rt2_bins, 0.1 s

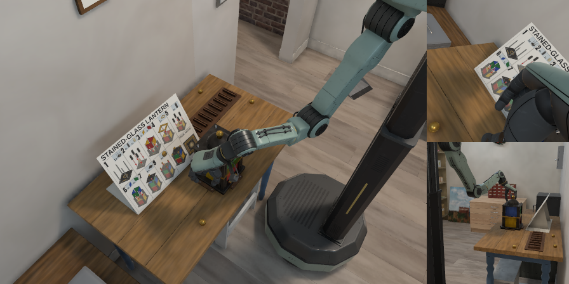R 383 582 199, -1 -1 -100, 91 40 -1, 27, tips 20 23 148, 20 86 150, 8 52 89, -13 49 79. Base. Camera -16 1113 1285, 34 -51 -79, -82 -57 1

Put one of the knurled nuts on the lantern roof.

0 126 135 115 128 128 137 201 128 128 128 128 131 128 128 128 129 128 128 129 128 128 128
